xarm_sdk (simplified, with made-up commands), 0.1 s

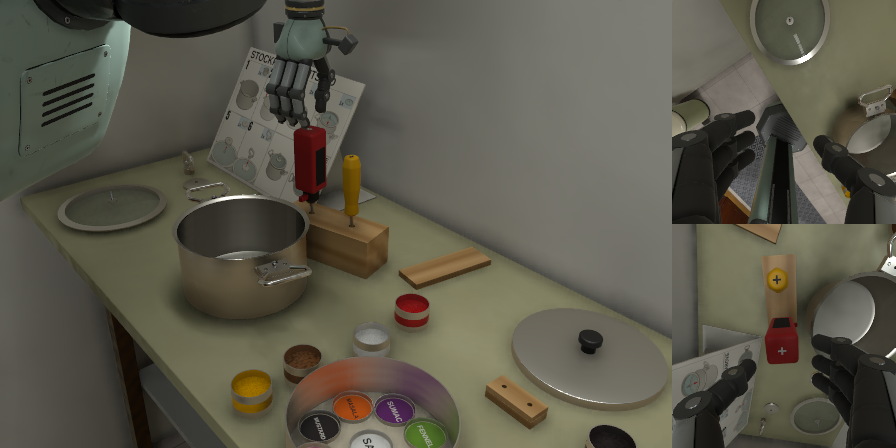R 602 -103 260, 0 0 -100, -97 24 0, 58, tips 0 -38 145, 23 37 147, 0 37 147, -23 37 147. L 440 249 293, 0 1 -100, 41 -91 -1, 60, tips 0 40 145, 23 -38 147, 0 -38 147, -23 -38 147. Base. Camera -328 -488 588, 83 30 -47, 34 -94 0
right.set_servo_cartesian([601.9, -103.3, 259.8, -179.9, -0.1, -103.9])
right.set_gripper_position(388)
right.move_thumb(0.0, -38.5, 145.2)
right.move_index(23.0, 36.5, 146.8)
right.move_middle(0.0, 36.8, 146.6)
right.move_ring(-23.0, 36.7, 146.6)
left.set_servo_cartesian([440.5, 248.6, 292.8, -179.5, -0.2, 24.2])
left.set_gripper_position(406)
left.move_thumb(0.0, 40.2, 144.8)
left.move_index(23.0, -37.8, 146.5)
left.move_middle(0.0, -37.8, 146.5)
left.move_ring(-23.0, -37.8, 146.5)
base.move(0.0, 0.0, 0.0)

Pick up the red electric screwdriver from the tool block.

right.set_servo_cartesian([600.9, -105.7, 221.1, -179.9, -0.2, -104.6])
right.set_gripper_position(386)
right.move_thumb(0.0, -38.2, 145.2)
right.move_index(23.0, 36.6, 146.8)
right.move_middle(0.0, 37.3, 146.3)
left.set_servo_cartesian([440.6, 248.5, 292.8, -179.4, -0.2, 24.2])
left.set_gripper_position(403)
left.move_thumb(0.0, 39.4, 144.8)
left.move_index(23.0, -37.6, 146.9)
left.move_middle(0.0, -37.6, 146.9)
left.move_ring(-23.0, -37.6, 146.9)
base.move(0.2, 0.2, 0.0)
